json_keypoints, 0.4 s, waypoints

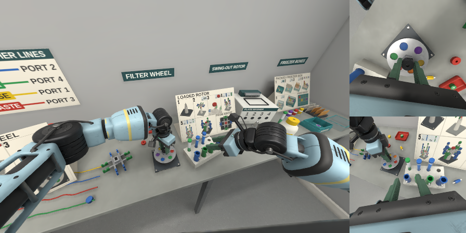R 418 -186 199, 52 49 -70, 69 -73 0, 42. L 487 25 81, 0 0 -100, 70 71 0, 30. Base. Camera 102 -5 593, 79 -5 -61, -6 -100 0
{"right": {"points": [355.0, -244.5, 282.4, 396.4, -163.3, 198.5, 438.8, -208.2, 198.6]}, "left": {"points": [487.2, 24.7, 200.7, 504.3, 42.4, 80.6, 469.0, 6.8, 80.9]}, "base": [0.0, 0.0, 0.000]}

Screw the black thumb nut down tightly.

{"right": {"points": [355.0, -244.7, 282.4, 396.4, -163.4, 198.5, 438.8, -208.3, 198.6]}, "left": {"points": [487.3, 25.1, 199.9, 508.7, 46.8, 79.3, 462.6, 0.9, 80.4]}}
